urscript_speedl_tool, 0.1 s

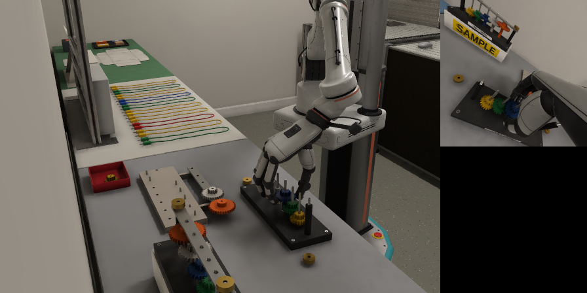R 148 582 1012, -2 100 1, -97 -2 -24, 50, tips 21 31 176, 30 101 178, 6 102 178, -18 97 173, -39 100 155. Base. Camera 1452, -1 40 92, 100 3 0

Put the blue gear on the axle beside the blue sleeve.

speedl(in_tool([0.000, 0.000, 0.000, 0.00, 0.00, 0.00]), a=5)
rq_move(157)
set_thumb([0.000, -0.009, 0.001])
set_index([0.000, 0.009, 0.001])
set_middle([0.000, 0.000, 0.000])
set_ring([0.000, 0.011, 0.000])
set_little([0.000, 0.011, 0.000])
set_base([0.000, 0.000, 0.00])
